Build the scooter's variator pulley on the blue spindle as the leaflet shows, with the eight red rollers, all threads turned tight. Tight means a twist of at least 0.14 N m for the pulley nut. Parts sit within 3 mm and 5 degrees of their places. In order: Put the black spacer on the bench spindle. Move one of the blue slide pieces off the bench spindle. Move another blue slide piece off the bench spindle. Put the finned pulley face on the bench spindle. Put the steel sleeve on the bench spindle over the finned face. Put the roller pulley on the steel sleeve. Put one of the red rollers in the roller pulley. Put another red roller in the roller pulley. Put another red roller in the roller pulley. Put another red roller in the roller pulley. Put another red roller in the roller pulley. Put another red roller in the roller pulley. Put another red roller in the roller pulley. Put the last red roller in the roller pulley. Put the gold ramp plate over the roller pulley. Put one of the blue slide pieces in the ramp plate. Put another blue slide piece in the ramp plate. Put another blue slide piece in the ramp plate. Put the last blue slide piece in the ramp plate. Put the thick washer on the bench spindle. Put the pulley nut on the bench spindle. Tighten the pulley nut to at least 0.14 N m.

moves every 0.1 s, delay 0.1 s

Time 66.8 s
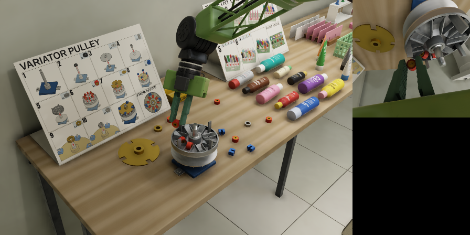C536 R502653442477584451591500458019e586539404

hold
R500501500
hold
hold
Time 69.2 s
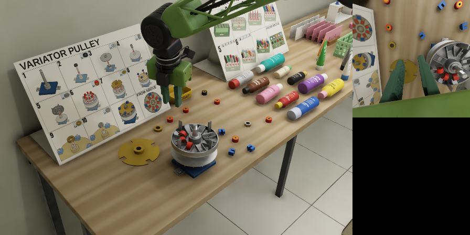C536 R500649464510598517588499452028e575537390

R496528532527503485500
R496529533528502484500
R495530533529502483500
R496528530526502485500
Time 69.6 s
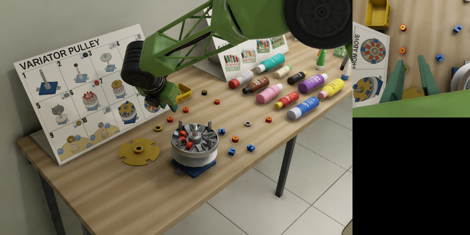C536 R498661477531580551585499448028e561553389

R499526525520502488500
R501520516513501492500
R502516510
R502508505502500499500
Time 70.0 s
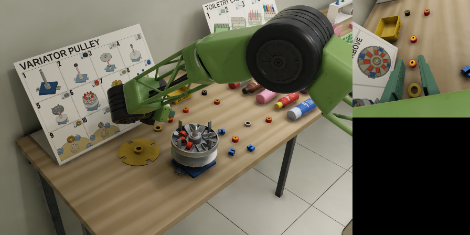C536 R497671488545556569584500446028e550573392

hold
hold
hold
R502506502
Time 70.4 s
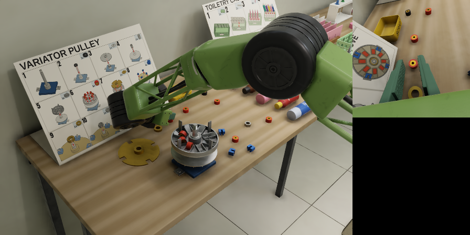C536 R498673489546555570584500446028e550575393

R504512505
R504513506
R503510504500500500482
R501506501
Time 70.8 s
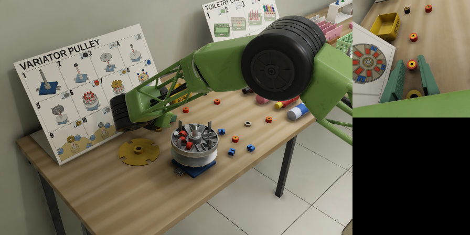C536 R499677491546555570584500446028e550577394

hold
hold
R500499500
R500491500
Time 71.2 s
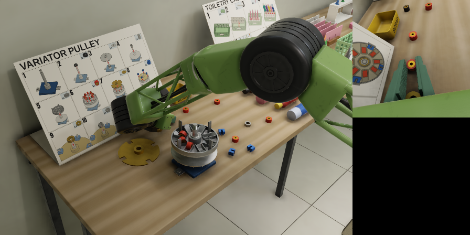C536 R499679491546555570584500446019e550578395

R501482497498500501500
R507477487491499506500
R512476475483498511500
R516475466478498514500
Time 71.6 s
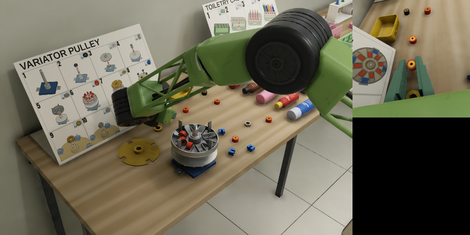C536 R500673489543560568584500446019e553570393

R518479461474498515500
R519480461473498515500
R518479462473498515500
R516480463474498514500
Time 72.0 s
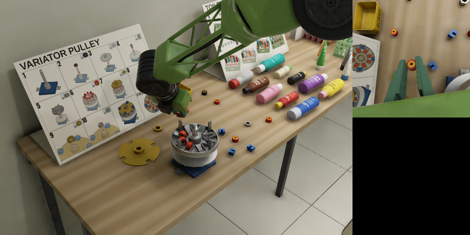C536 R508663473526586544586500449019e569544390

R516480463474498514500
R516480463474497514500
R516481463474497514500
R517482463474498513500
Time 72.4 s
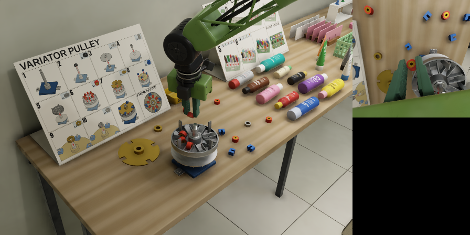C536 R514655458506599511588500453019e584528389

R518486460472498513500
R519490456470497514500
R518498460472497514500
R515506467477498511500
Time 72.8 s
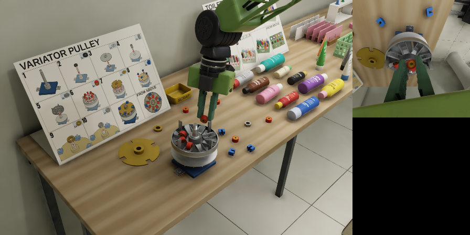C536 R522649441487595472590500456019e597520393

R510513479485498507500
R504514489492499503500
R502510496
hold
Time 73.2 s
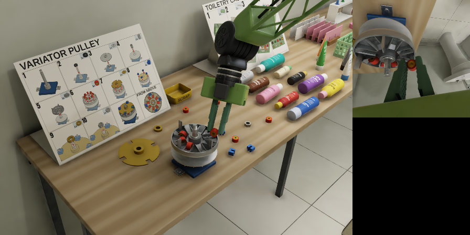C536 R526652431477584451591500458019e599522398

hold
R500501500
R500506500
R500510500
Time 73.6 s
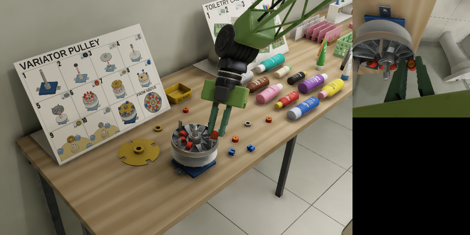C536 R526654430477584451591500458019e599523399

R499511500
R500509500500500500513
R500505500
hold
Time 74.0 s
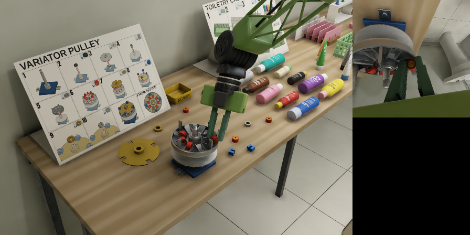C536 R526658430477584451591500458019e598525400

hold
R500498500
R500490500
R502481502502500500500
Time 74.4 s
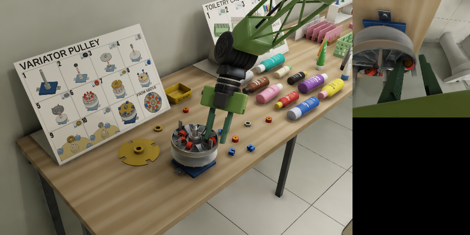C536 R526658430477584451591500458032e598525400

R510475511508500497500
R520476522516501493497
R529485531523503489500
R534494537527503486500
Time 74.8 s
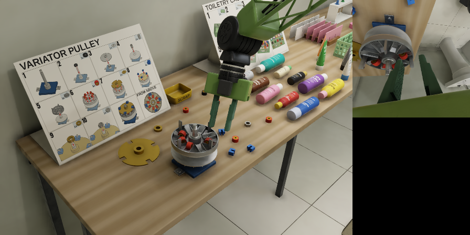C536 R531649435481590461590500457031e603518395

R533503538527503486500
R530510535525502487500
R528515532522502488500
R525516529521502489500
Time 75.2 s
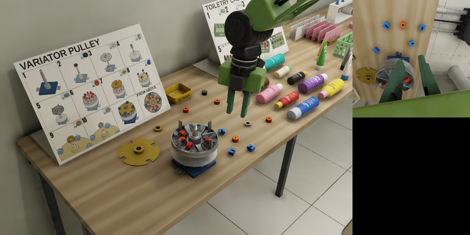C536 R544649450499600497589500453029e606511388

R524516527520502490500
R523515525519502490500
R522516525518502490500
R522515524517502489500
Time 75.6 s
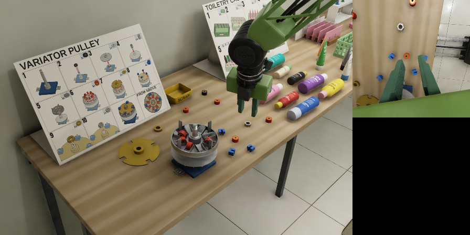C536 R555656462513596525587500451029e603513388

R522515525517502489500
R523515525518502489500
R525516527519501489500
R527517529521502487500
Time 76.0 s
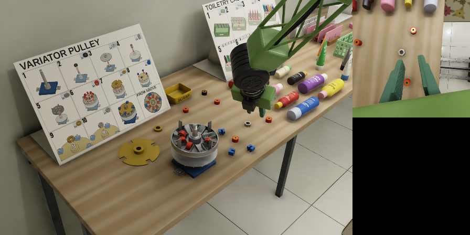C536 R564662472528584546586500448029e598519392

R527518530521502487500
R524519528519502489500
R521518523515501491500
R513516515508501494500
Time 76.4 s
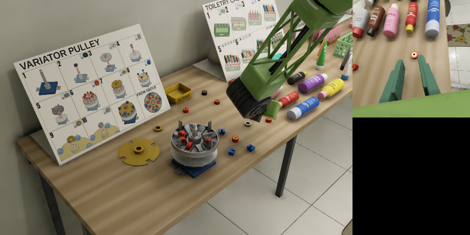C536 R575669484542562566584500446029e591530400

R506511507
R503505503501500499500
hold
R500500499501500500500
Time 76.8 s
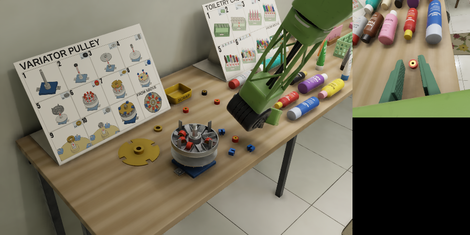C536 R579674489546555570584500446029e588537405

hold
hold
R502506503
R503511506
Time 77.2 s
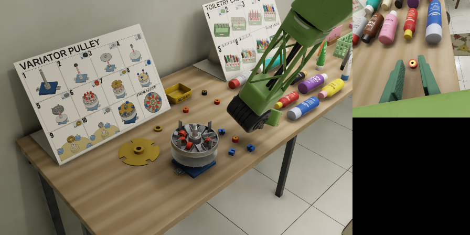C536 R579674488546554570584500446029e588537405

R503513506
R503510504500500500481
R502506502
hold
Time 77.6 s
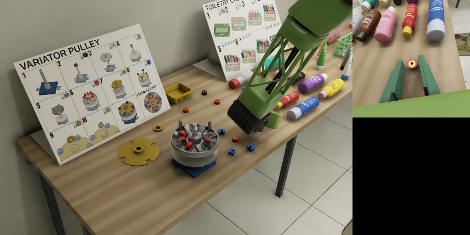C536 R580678490546554570584500446026e587541408

hold
R500499500
R500491500
R497482498498499501500
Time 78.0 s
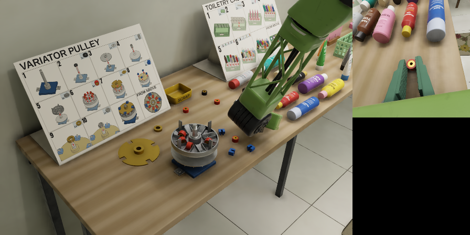C536 R580679491546554570584500446019e587541408

R488478490491494505500
R479479481484489509500
R474481477480487510500
R473486476479487510500
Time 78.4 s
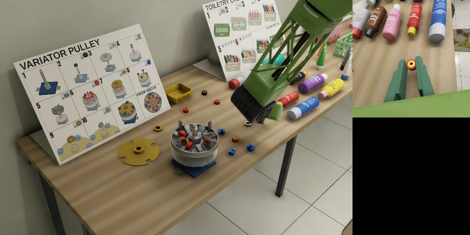C536 R576670487536565567588499453019e593530402

R474489478480488509500
R478489481482489507500
R480491483484490506500
R482492484485491505500
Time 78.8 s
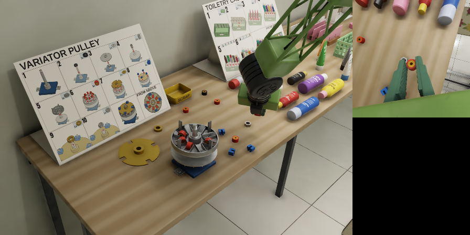C536 R565665477517585550595499469019e601519395

R483492485486492504500
R483492485486492503500
R483492485485492502500
R483492484485491502500
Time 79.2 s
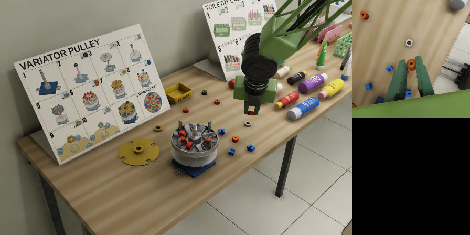C536 R558661471507594533598500481019e605515393

R482491482484490502500
R480490480482490502500
R477489478479489501500
R473487473475486499500
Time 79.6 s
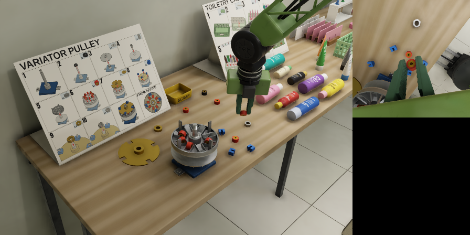C536 R550657463501599511600500495019e606515393

R469485469472483498500
R467487467471483497500
R468491467471484495500
R473497471475486494500
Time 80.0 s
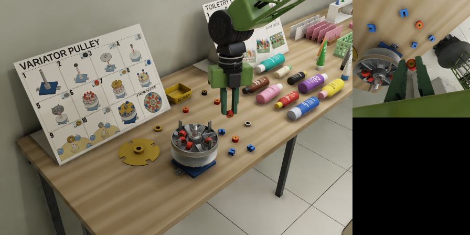C536 R537651451505596474598500518019e598523398

R479504478480488494500
R488509486488493496500
R495512494494497497500
R500507499
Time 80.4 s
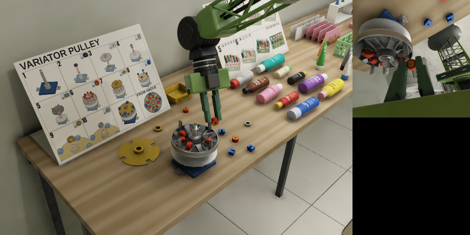C536 R527652441518585450594500534019e586537403

hold
hold
hold
R500506500
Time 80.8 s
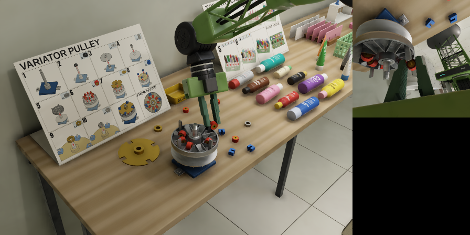C536 R527654441519584449594500535019e585540404

R500511499
R500512499
R501508500500500500512
R500504500
